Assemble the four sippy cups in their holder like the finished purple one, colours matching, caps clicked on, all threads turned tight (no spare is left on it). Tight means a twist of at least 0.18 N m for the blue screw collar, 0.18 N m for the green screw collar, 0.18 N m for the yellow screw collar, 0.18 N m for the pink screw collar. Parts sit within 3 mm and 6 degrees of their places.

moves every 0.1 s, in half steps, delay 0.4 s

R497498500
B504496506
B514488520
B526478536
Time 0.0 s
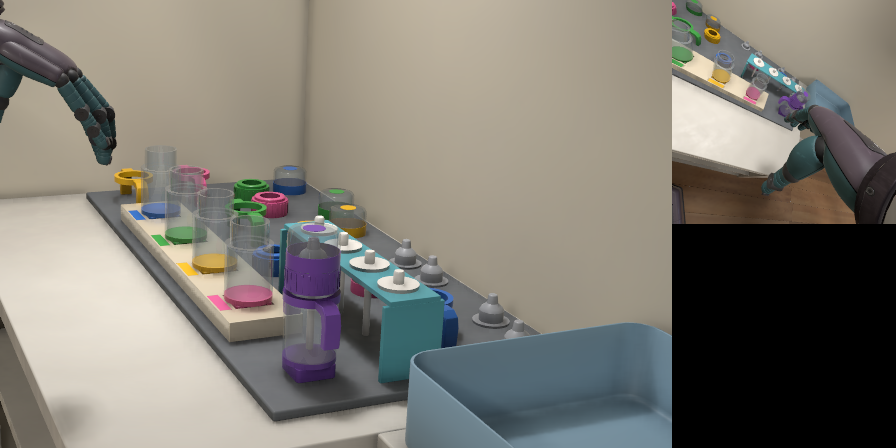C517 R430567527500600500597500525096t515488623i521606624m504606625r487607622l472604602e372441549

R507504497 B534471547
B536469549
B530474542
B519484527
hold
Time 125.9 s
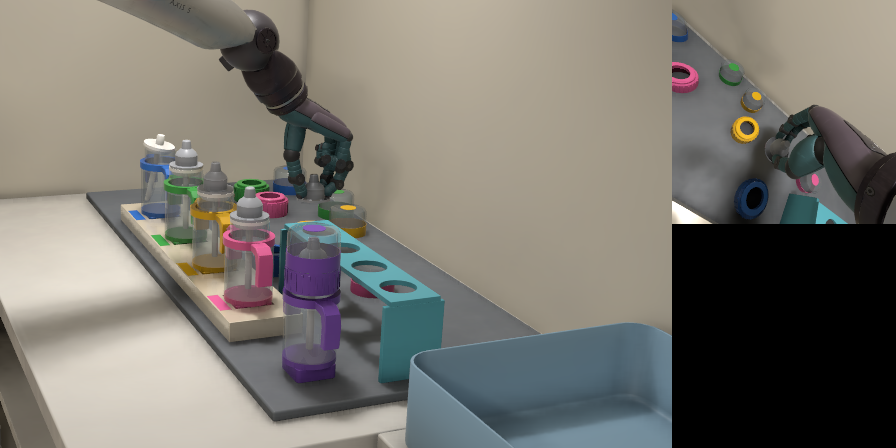C517 R495599626501600500582500557022t514527624i524564625m506564625r490540559l479540553e412512557

R393458545500454503500
R392458548501456502500
R392458548501456502500
R394460547500456500500
R400468542500458500500e504504489
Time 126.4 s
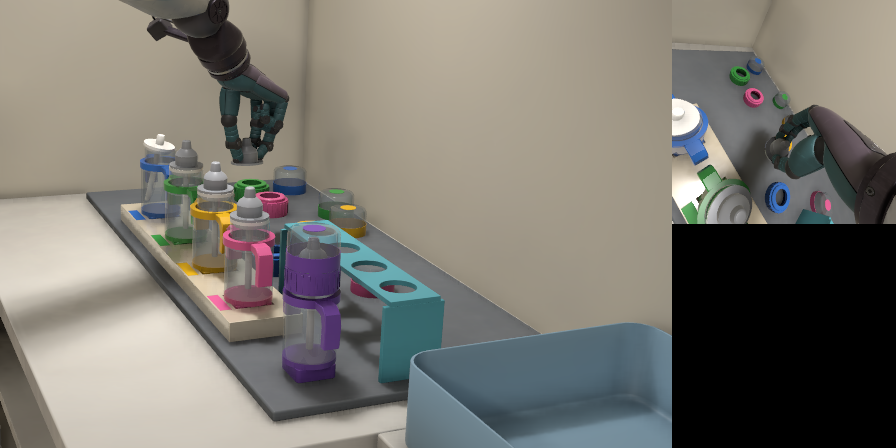C517 R471590637501600500557500582022t515527624i524564625m506564625r490542557l478542551e406507548

R410480539500462500500
R437500527501472502500t502510498r500501499
R463518514501482502500t502508498i499494498m500497499r500501500
R484518505
hold
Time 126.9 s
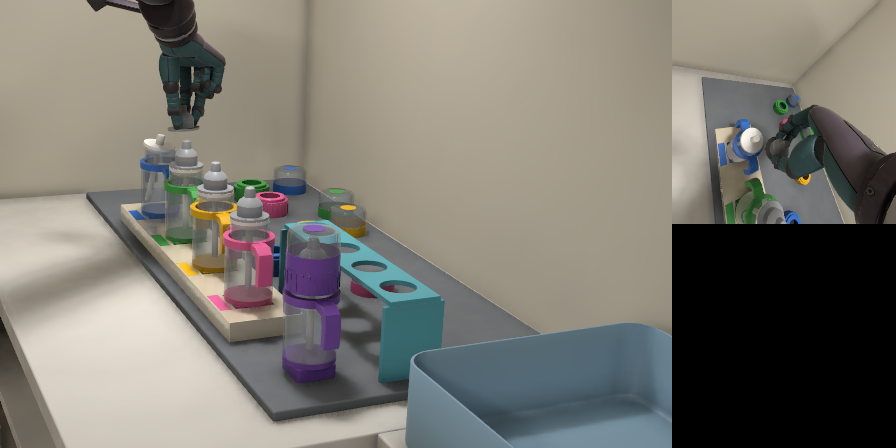C517 R447581648501600500527500596022t515527624i524564625m506564625r490542556l478542551e403505545

hold
R499500498
hold
R500500497501500502500
R501502494505500509500
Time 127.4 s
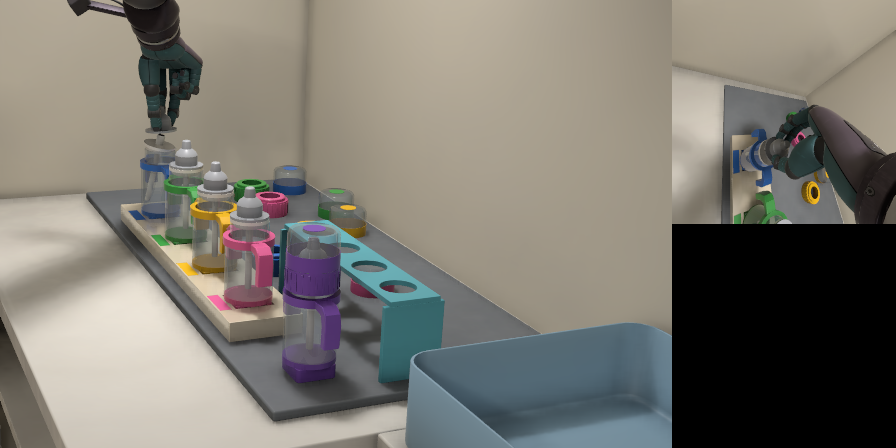C517 R441584651500600500516500599023t515526624i524564625m506564625r490543556l478542551e406507545

R501506494510500515500
R502516493
R499524496505500506500
R497524497
R497520500
hold
R497506500
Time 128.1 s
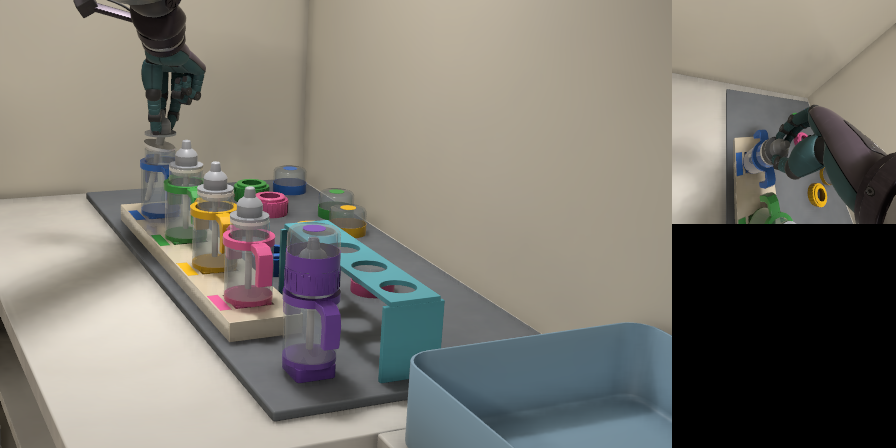C517 R441585650494600504516497599023t515526624i524564625m506564625r490543556l478542551e410510542

Rt503511498
Rt503512498i499494499m500496499
hold
R497500497
R496488498t503512497i499493498m500495498
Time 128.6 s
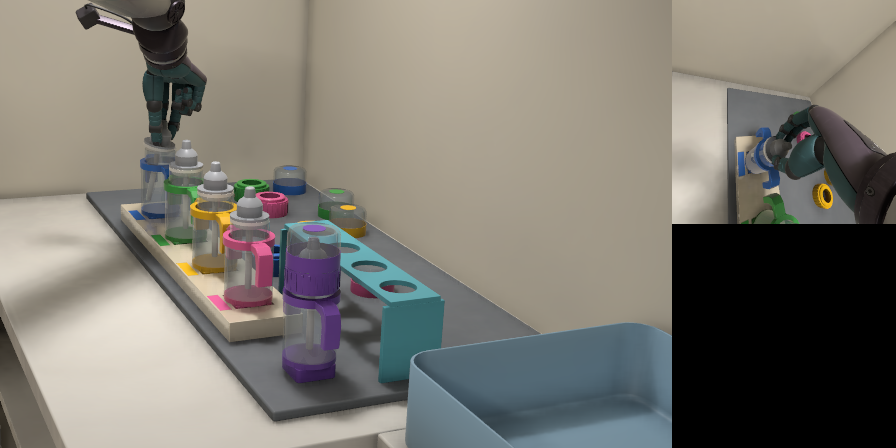C517 R441589650493600505516496599023t514526624i524563625m506564625r490543556l478542551e411512542

R497472500
R497460500
R499460498
R500474497t501508498i500494498m499498499
R500486497
hold
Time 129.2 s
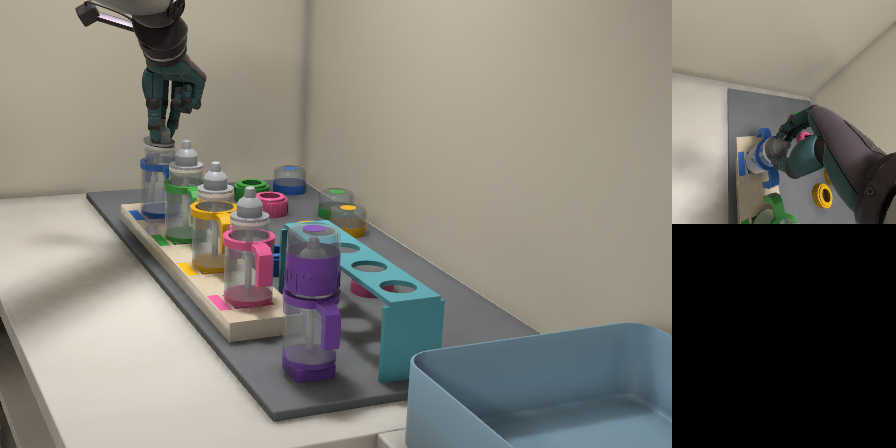C517 R441587650493600505516497599022t516527624i524564625m506563625r490543556l478542551e410511542

hold
hold
R495508497500500484500
R492516496503502472500
R492524496503500472500
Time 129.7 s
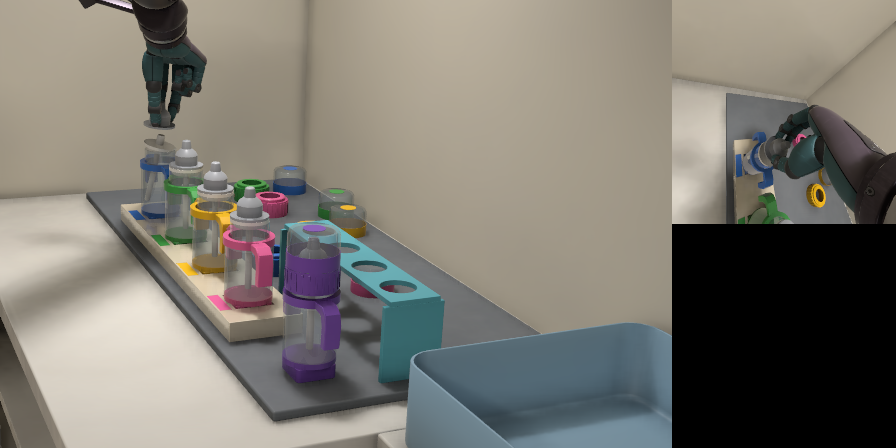C517 R441582650493600505516496599022t516526624i525564625m505563625r490543556l478542551e409510541

R496526498
R503520497
R505510496
R507502492
R507498492
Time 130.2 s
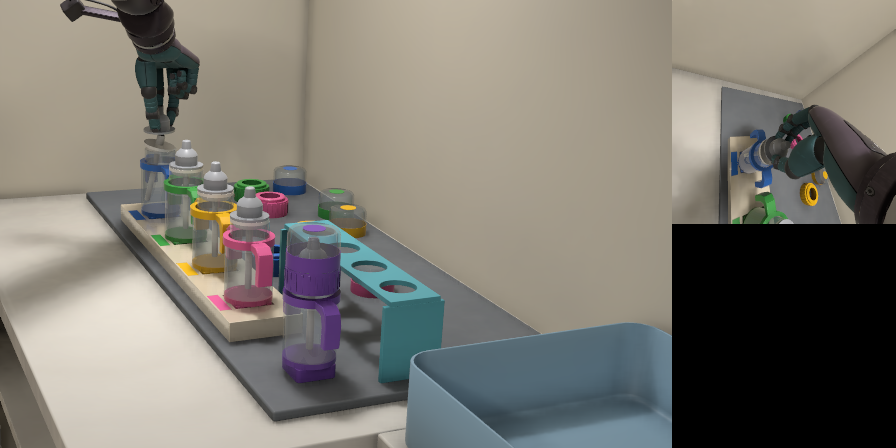C517 R440584650505600506516493598022t516526624i525564625m505563625r490543556l478542551e404506542

R508498494
R508498494500502500500t500509498i498492498
Rt499510498m501497499
Rt499511498i498491498
R500498497
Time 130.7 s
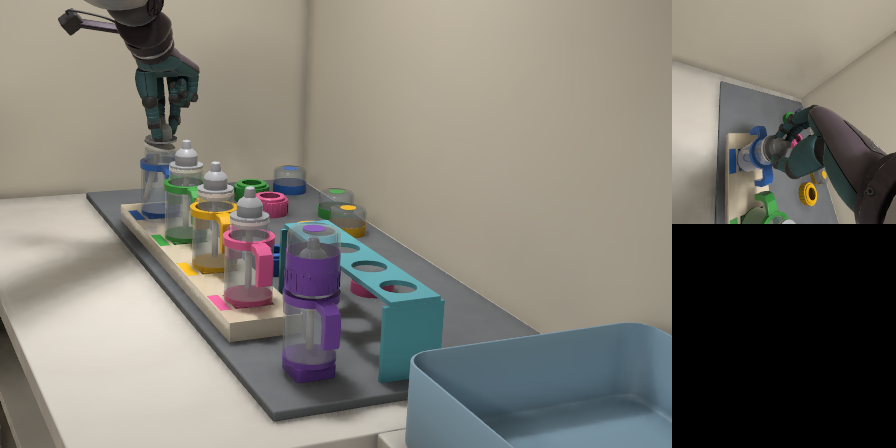C517 R441587650507600506516493599022t516527624i525565625m505563625r490543556l478542551e405506542

R494498499t498510498m500496498
R491498502
R490498500
R493500501
Rt502511497
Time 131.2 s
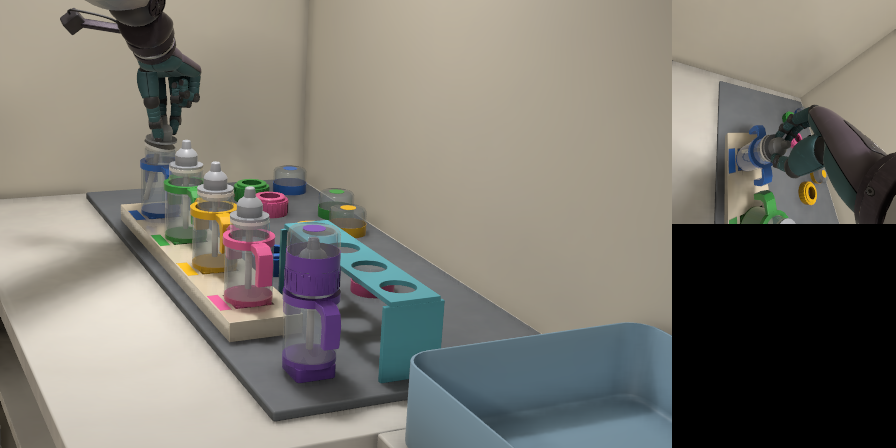C517 R442587650507600506516493598022t517528624i525565626m506564625r490543556l478542551e405506542

hold
Rt503508498i498494498m500498499
Rm500499500
hold
hold
